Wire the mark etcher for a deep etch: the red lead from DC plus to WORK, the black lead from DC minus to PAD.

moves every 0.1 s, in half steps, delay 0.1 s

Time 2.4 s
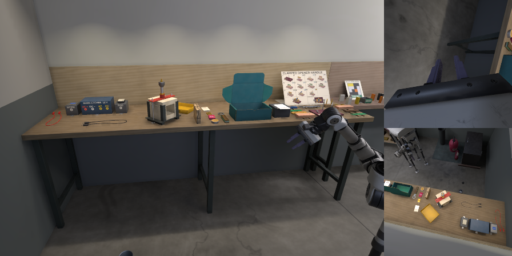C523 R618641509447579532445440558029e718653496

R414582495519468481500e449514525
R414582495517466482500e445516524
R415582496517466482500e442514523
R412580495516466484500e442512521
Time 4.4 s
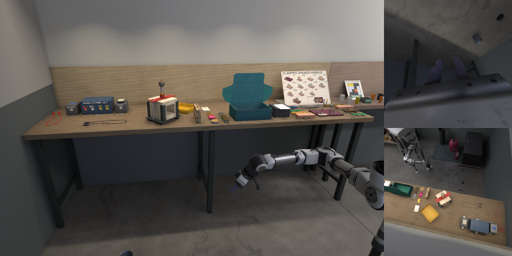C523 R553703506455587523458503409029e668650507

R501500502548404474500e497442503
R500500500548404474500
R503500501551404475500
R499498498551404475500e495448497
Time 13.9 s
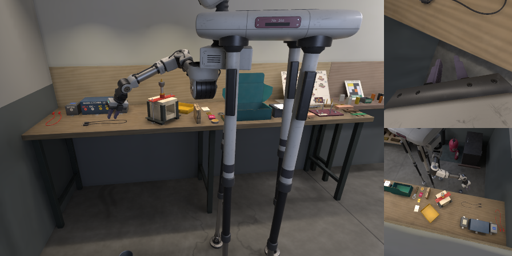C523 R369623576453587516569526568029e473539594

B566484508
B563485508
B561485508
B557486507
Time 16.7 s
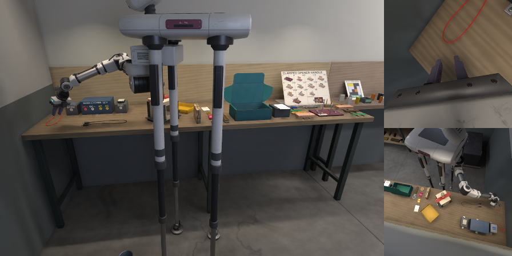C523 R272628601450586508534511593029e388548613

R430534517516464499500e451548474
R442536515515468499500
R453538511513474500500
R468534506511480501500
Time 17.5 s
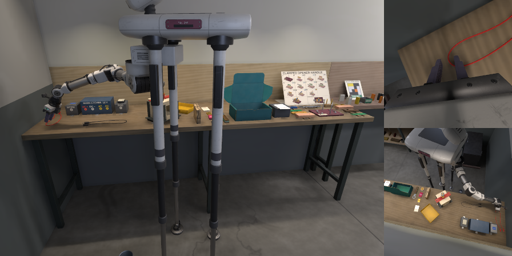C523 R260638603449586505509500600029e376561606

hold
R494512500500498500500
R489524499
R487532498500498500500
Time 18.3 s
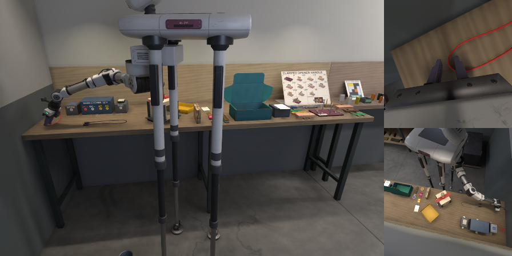C523 R257646603448586504508500600029e373567604

hold
hold
R500500500499500498471
hold
hold
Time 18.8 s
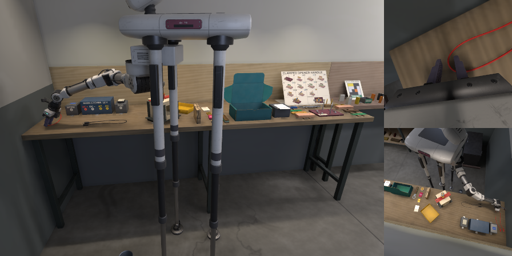C523 R257646603449586504508500600029e373568603

hold
hold
hold
hold
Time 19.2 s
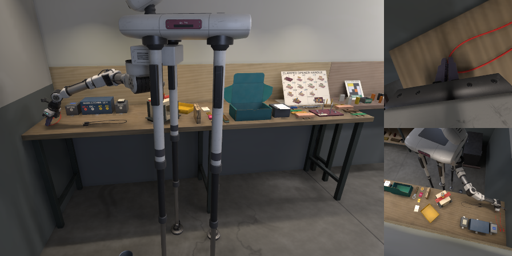C523 R257646603449586504508500600003e373568603

hold
R502500499
R511494496500498500500e511484509
R524488490500496500500e521476518
R546484481500492500500e538466532
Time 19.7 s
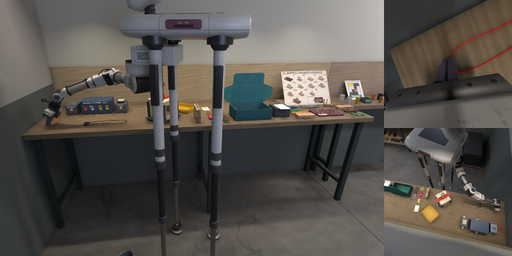C523 R259645602449586503507500600003e375565605

R567488472500488500500
R580492467499486498500
R584498466499486498500e559468538
R583498464499486498500
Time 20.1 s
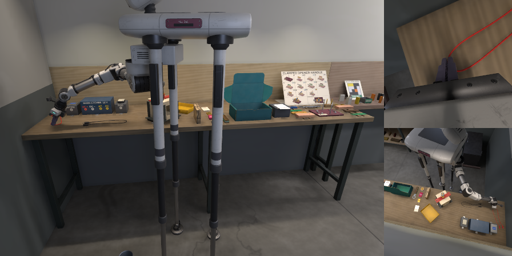C523 R274643596449586499498500600003e386558613

R583500464499486498500
R581502465499486498500
R580506467499488498500e549482522
R568508471499490498500e541482516
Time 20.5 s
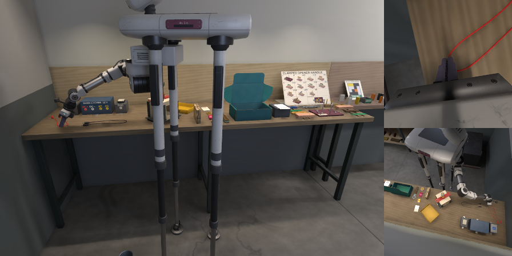C523 R291643589450586495489500599003e397554619

R555508476499490498500e533488512
R542510482499492498500e524498509
R530508488e516494505
R515506495e507496502
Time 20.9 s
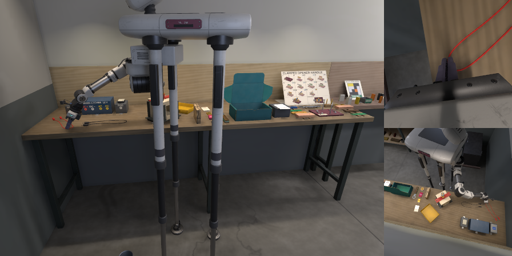C523 R300645585451587492484500599003e403552621

Re503502501
hold
R500500500
R500498500500500500526
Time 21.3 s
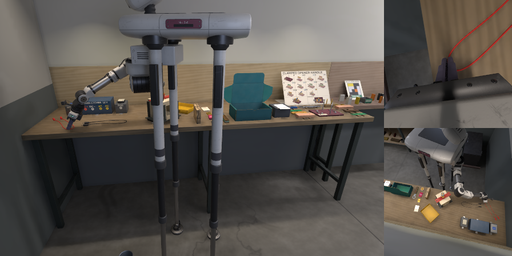C523 R301645585451587492484500599003e403552621

hold
R500500500
hold
hold
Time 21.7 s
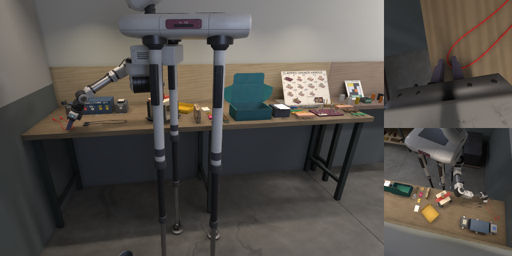C523 R301645585451587492484500599029e403552621

hold
R499496503
R491476511
R481458525500504500500
R469456540500518500500
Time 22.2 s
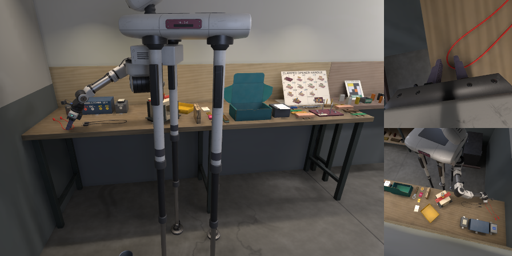C523 R299642587451587492484500599029e404550621

R464470550500530500500
R459480554501538502500
R461488553501540502500
R461492553501540502500e468500487
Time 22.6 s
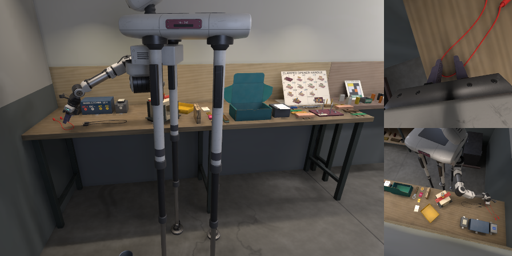C523 R291636598450586504509500600029e400549619

R461496553501540502500e463502485
R459498554501540502500e463502483
R461500553501538502500e458512482
R461498553502538499500
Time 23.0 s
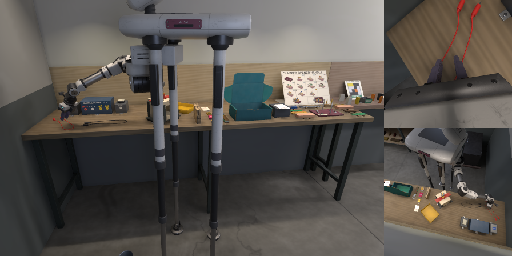C523 R284636607452586516533500595029e392550616

R461498553502540499500
R459500554501540502500
R461502553501540502500
R461502553501538502500
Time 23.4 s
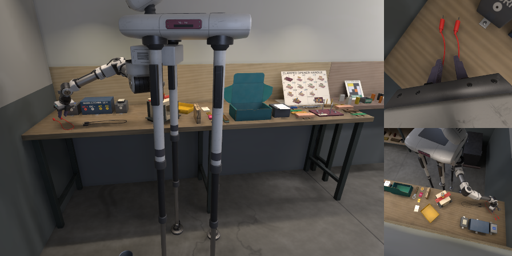C523 R275636620459586531560500580029e383554611

R460500551503538501500
R462502550503536501500
R464502545503534501500
R474504536501524502500
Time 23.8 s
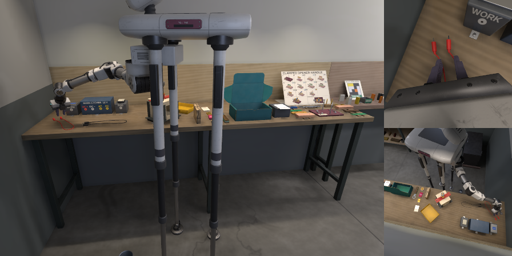C523 R268636629467585540577500564029e373560603

R482504523500516500500
R492502513
hold
hold
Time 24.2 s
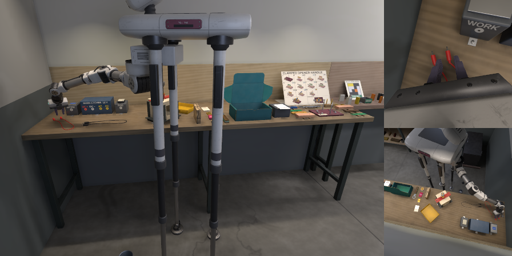C523 R265637633471585543583500556029e369562600

hold
R496514506503500501500e494506494
R493528511e486518488
R492538513501502502500e487528485
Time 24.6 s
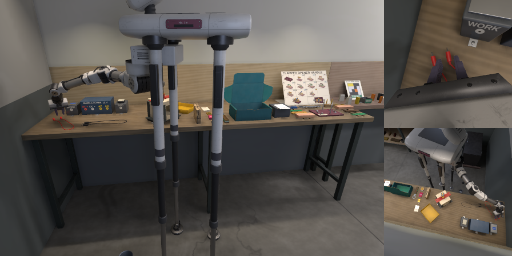C523 R264639634471585544583500556029e368564598

R494534513e485526486
R494528508
R497520505
hold
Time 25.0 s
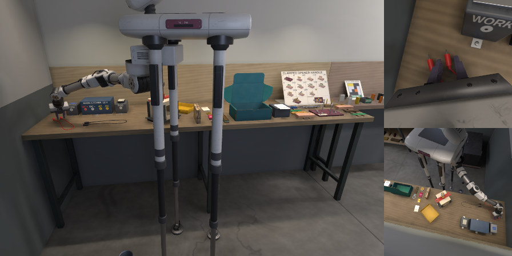C523 R263646636470585544583500555029e366568596

R498504501
hold
hold
R500500500500500500471
hold
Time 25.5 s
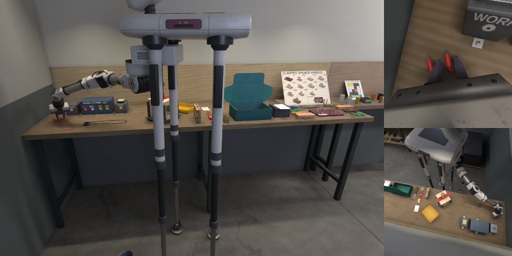C523 R263646636470585544583500555029e365569596

hold
hold
hold
hold
R502494499
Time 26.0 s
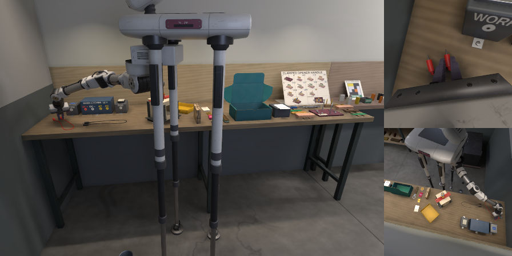C523 R263646636470585544583500555013e365569596

R506470498500504500500
R516442499499508503500
R546428500496518506500
R580434501494530508500e569424562
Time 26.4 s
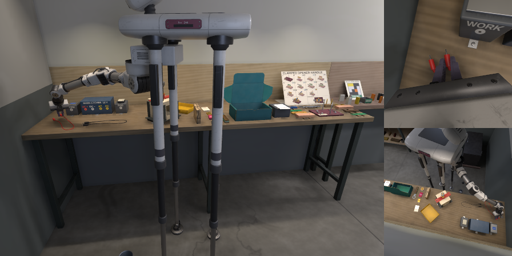C523 R269635636472585545588504548013e370561601

R605458499495536510500e584428563
R616482500495536510500e586440556
R614502507495534510500e581462549
R604512516495532510500e572476540
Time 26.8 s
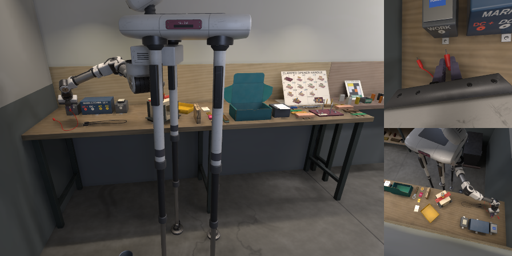C523 R291631636476584549596512525013e387549613

R579520529496526508500
R552524538497520505500
R526524536
R510518530
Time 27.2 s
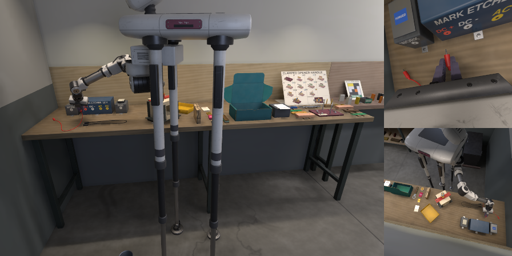C523 R301635643479584551598516514013e395549618

R501510516
R500504506
R499500503
hold
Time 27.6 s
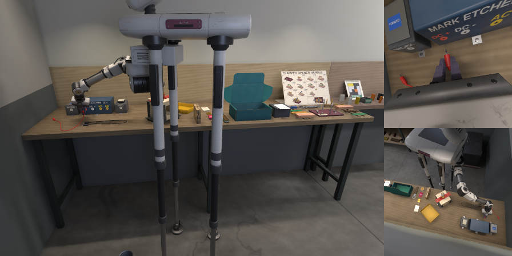C523 R301636645479584551598516514013e396551618

hold
hold
R497500518501502502500
R497502535501504502500
R497502535500504500500
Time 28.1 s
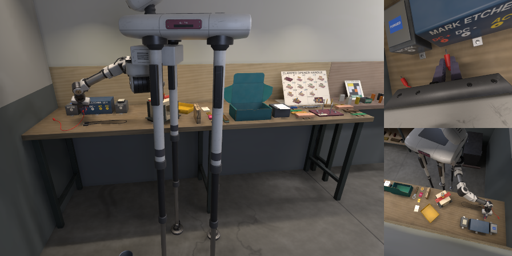C523 R300636648480583551598516512013e396552618

R497502524
R495500518
R498498520
R500498525e496500499
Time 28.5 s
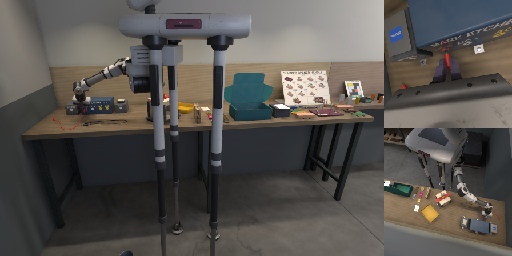C523 R300636652480584551598516512013e395553618

R501500527e497498499
R501500527
R500500532
hold
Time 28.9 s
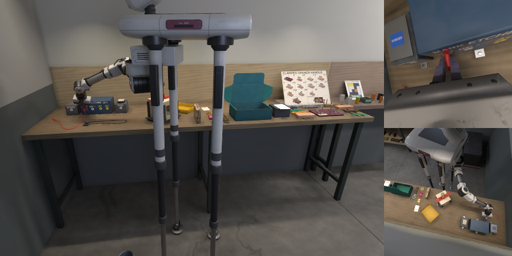C523 R299636655480585550598516512013e395553617

hold
R501500508
R499500498
R501500496
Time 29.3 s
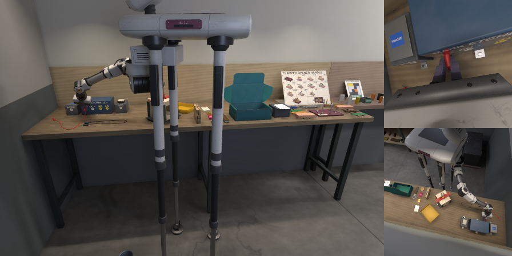C523 R299636655480584551598516512013e395553618

hold
hold
R502500499500500500516
hold
hold
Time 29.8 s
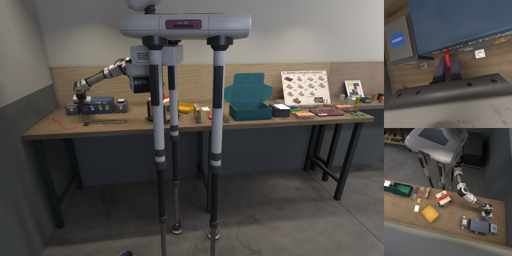C523 R299636655480584551598516512013e395553618

hold
hold
hold
R499496496
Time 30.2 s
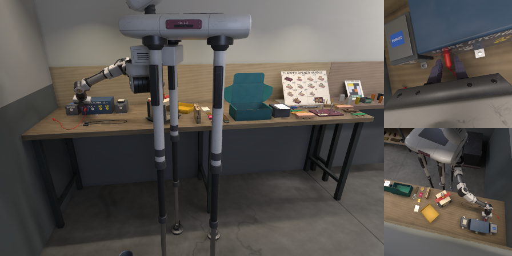C523 R300636654480584551598516512029e395553618

R496478482
R488458462501498497500
R465450444503486495500
R438456434502474493500e458476476
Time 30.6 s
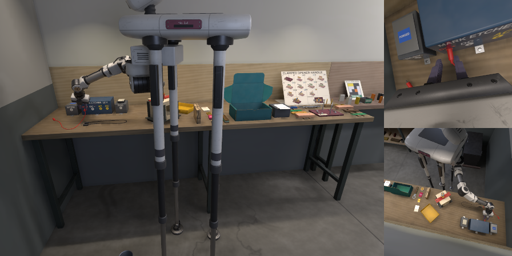C523 R296629647479584551598515516029e393549616

R416474437501468491500e441494467
R401490442503466491500e427514459
R397506448503466491500e426530453
R398514453506466492500e424534447
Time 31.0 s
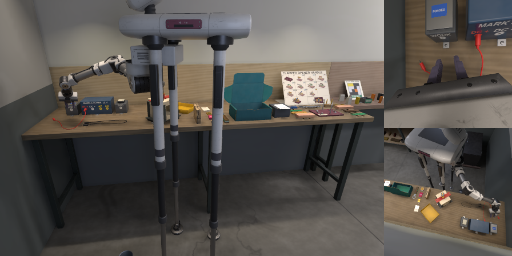C523 R278626635473584547592508538029e380551608

R407520459506468494500
R419526465504470494500
R434532473503476495500
R452534482503482497500
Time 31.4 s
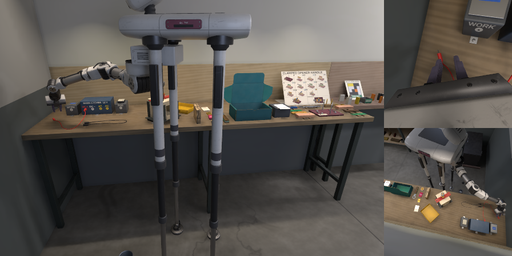C523 R261632628468585543582502556029e367559598

R468530487504488499500
R483522493504492499500
R493514498502496499500
hold
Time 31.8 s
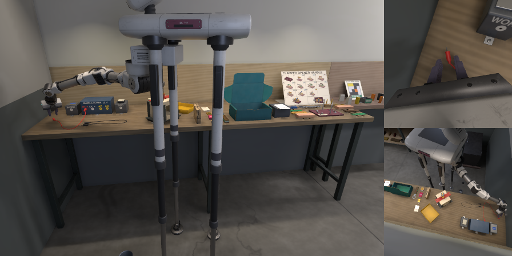C523 R256637626467584542579500562029e363564593

hold
hold
R496512506
R491526511
R489538512
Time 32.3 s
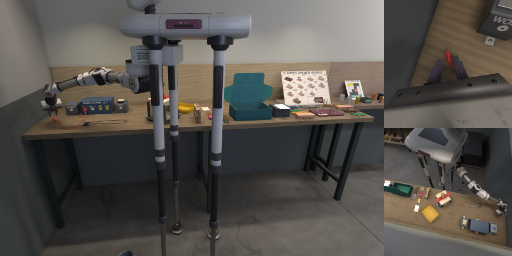C523 R256638627467584542579500562029e362567592

R491536511
R494528506
R496518506
R499512503
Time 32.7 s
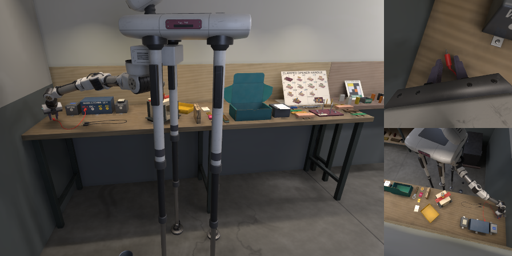C523 R254645629467584542579500562029e359572588

R501504502
hold
hold
R500500500500502500471
hold
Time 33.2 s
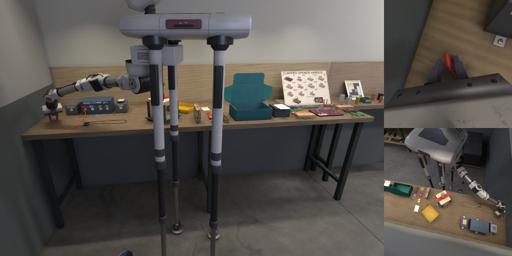C523 R254646629467584542579500562029e359573587

hold
hold
hold
hold
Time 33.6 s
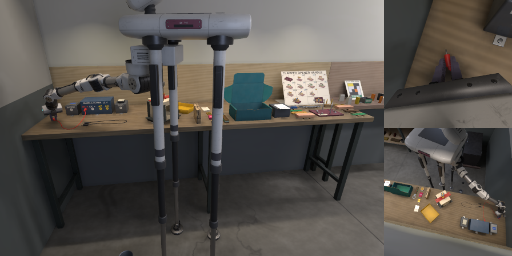C523 R254646629467584543579500561013e359573587

R500496500
R503472501498504501500
R509446501497510503500e512456523
R523432505496522508500e525440538
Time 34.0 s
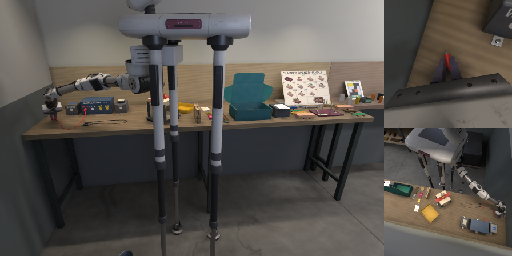C523 R255640629467584543581502559012e360569589

R538438507494532508500e533442544
R556456509493536511500e540446550
R567474512493538511500
R575496522495538510500
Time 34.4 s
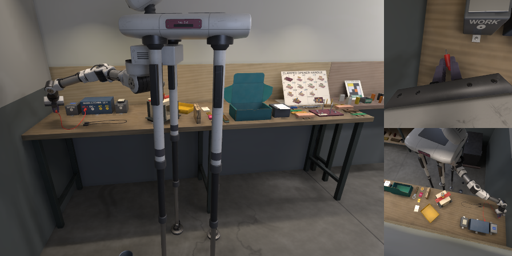C523 R267630631473584548593511534012e368557599

R567508531495536510500
R549520541497532509500
R530524545498526507500
R513524540499514504500
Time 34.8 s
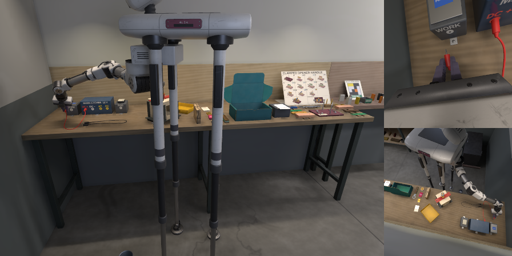C523 R275633638477583551597517516012e375557605

R506518530
R501508516
R498502507
hold
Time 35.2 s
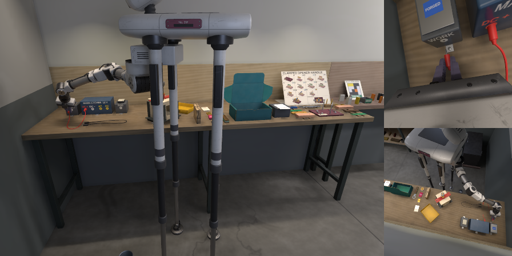C523 R276636643478583551597518514012e375559605

hold
hold
R499500515500502500500
R499500528500504500500
R497502530
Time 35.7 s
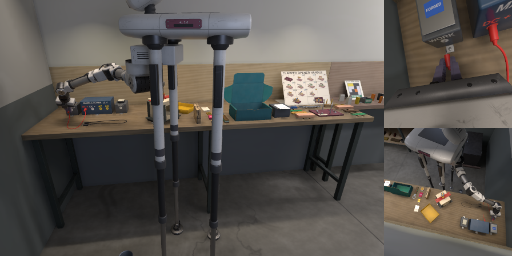C523 R276636645479583551598518512012e374561605

R497500522
R497498518
R498498520e497500497
R499500523e494500496
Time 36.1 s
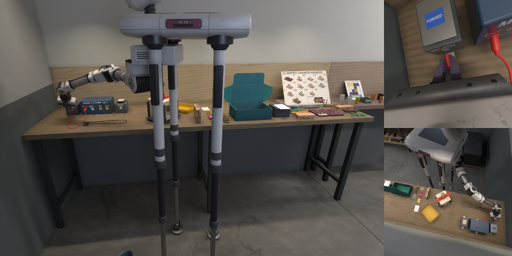C523 R275636649478583551598518512012e373562604

R501498527
R501500529
R500500532
R502500531
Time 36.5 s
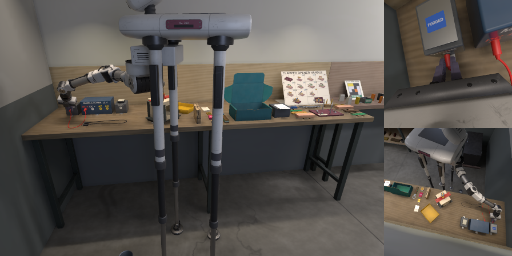C523 R275636651479584550598518512013e372563603

R502500525
hold
hold
R501500510
R500500500
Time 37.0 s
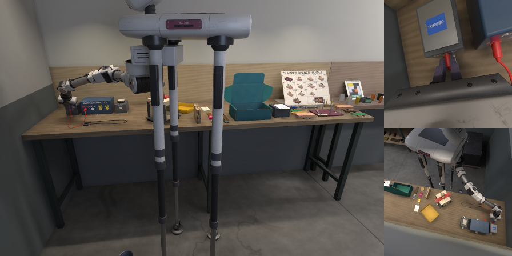C523 R275636651478584550598518512013e373563603

R501500497
hold
hold
R503500501500502500516
hold
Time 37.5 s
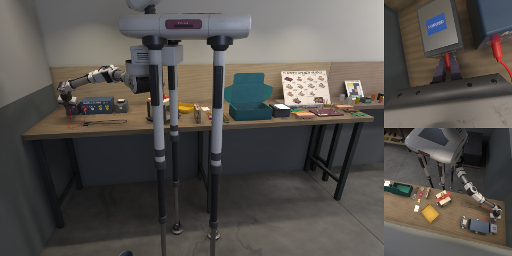C523 R275636651478583551598518512013e373562604

hold
hold
hold
hold
R501496496
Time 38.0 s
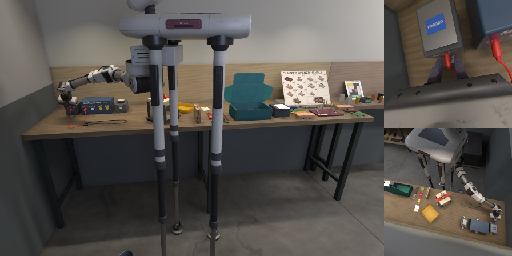C523 R275636651479583551598518512029e373562604

R508478479500498500500
R517460463499492498500
R527456455499480498500
R536468455501468496500e561446539
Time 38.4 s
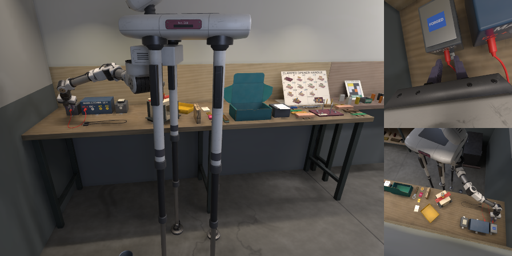C523 R278630645476583550597517518029e379555608

R539480458500460494500e564448536
R541486459500458494500
R543490463498458494500
R545494464498460494500
